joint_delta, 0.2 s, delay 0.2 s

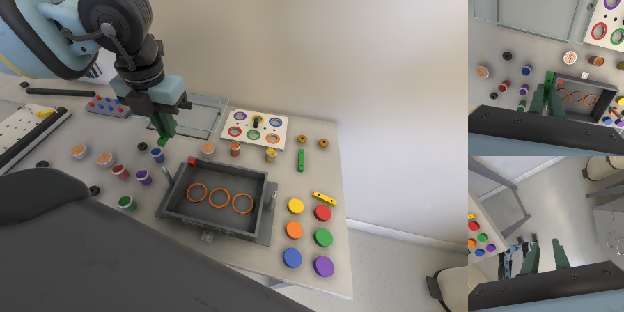R joints 133 80 -77 128 106 -107 51, 372 -366 182, 0 0 -100, 0 -100 0, 26. L joints 133 64 -88 126 -80 96 71, 417 280 131, 0 -1 -100, 16 -99 1, 11. Torso joints 318. Base. Camera 209 30 430, 55 24 -80, 40 -91 0

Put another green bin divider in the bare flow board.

R501500500500500499500500 L488682527529495536349496 B500500500
